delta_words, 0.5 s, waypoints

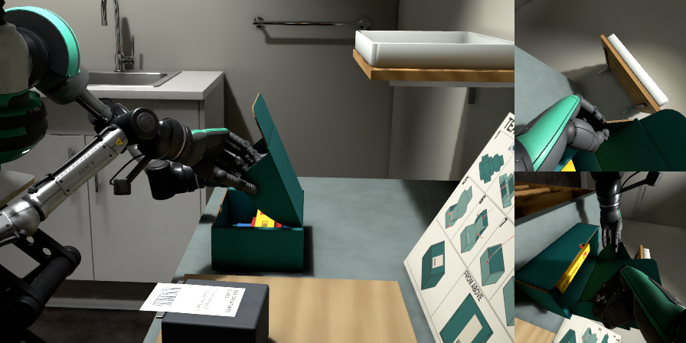R -11 307 1039, 84 52 -11, 14 -1 99, 0, tips 12 32 124, 22 46 124, 5 45 124, -12 63 121, -28 49 109. L 24 308 1237, 80 -18 -57, -57 3 -82, 0, tips 18 -39 123, 22 -53 125, 4 -55 128, -13 -57 124, -27 -56 109. Base. Camera 1245, 0 26 97, 100 -1 0

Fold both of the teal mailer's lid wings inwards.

R left 2 down 6 away 1 tipleft 1t509519495i498492497m500499500r500500500l500500500 L left 3 down 9 near 1 cw 1 tipleft 1t500499499i500500500m500501500r500500500l500500499 B500500500
